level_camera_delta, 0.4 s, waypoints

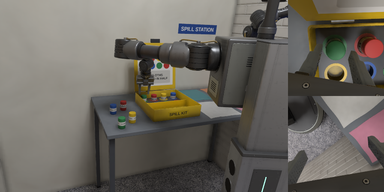R 608 238 1242, 0 100 0, 11 0 99, 110. L 20 452 1374, -3 97 25, 99 1 10, 48. Base. Camera 1340, 1 33 94, 100 -4 0

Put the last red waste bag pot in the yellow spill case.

R500500500500500500500 L500469488500500500506 B500500500
